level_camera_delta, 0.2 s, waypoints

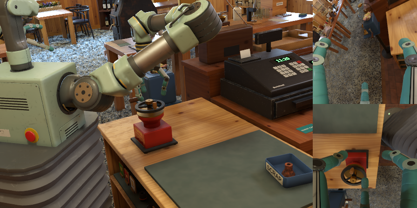R -67 438 1232, 0 100 0, -100 0 9, 79, tips 0 -48 147, 42 24 147, -41 24 147. L -513 288 1525, 55 50 67, 72 11 -68, 142, tips 0 82 147, 71 -41 147, -71 -41 147. Base. Camera 1590, -4 36 93, 100 10 0

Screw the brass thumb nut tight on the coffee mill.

done
